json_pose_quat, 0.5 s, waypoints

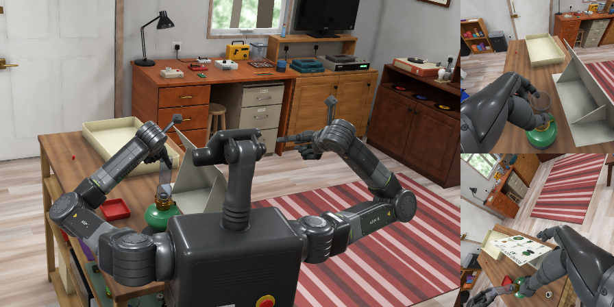R 334 -285 449, 68 62 -38, 49 -78 -39, 96, tips 15 -12 123, 23 106 124, 6 106 125, -10 40 66, -21 39 60. L 553 40 293, 19 -51 -84, -94 -34 0, 22, tips 15 -20 124, 16 -70 125, 6 -44 68, -10 -40 60, -21 -39 54. Base. Camera -918 390 1049, 84 -33 -42, -32 -94 10
{"right": {"position": [0.334, -0.285, 0.449], "rotation": [0.306, -0.823, -0.125, -0.463], "gripper": 0.096, "thumb": [0.015, -0.012, 0.123], "index": [0.023, 0.106, 0.124], "middle": [0.006, 0.106, 0.125], "ring": [-0.010, 0.040, 0.066], "little": [-0.021, 0.039, 0.060]}, "left": {"position": [0.553, 0.040, 0.293], "rotation": [0.163, 0.786, -0.550, 0.232], "gripper": 0.022, "thumb": [0.015, -0.020, 0.124], "index": [0.016, -0.070, 0.125], "middle": [0.006, -0.044, 0.068], "ring": [-0.010, -0.040, 0.060], "little": [-0.021, -0.039, 0.054]}, "base": [0.000, 0.000, 0.000]}

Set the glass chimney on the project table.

{"right": {"rotation": [0.305, -0.822, -0.126, -0.464], "ring": [-0.010, 0.040, 0.067], "little": [-0.021, 0.039, 0.061]}, "left": {"position": [0.524, 0.064, 0.336], "rotation": [0.162, 0.786, -0.550, 0.233], "gripper": 0.007, "thumb": [0.017, -0.042, 0.119], "index": [0.018, -0.049, 0.119], "middle": [0.006, -0.044, 0.064], "ring": [-0.010, -0.041, 0.057], "little": [-0.021, -0.040, 0.052]}}
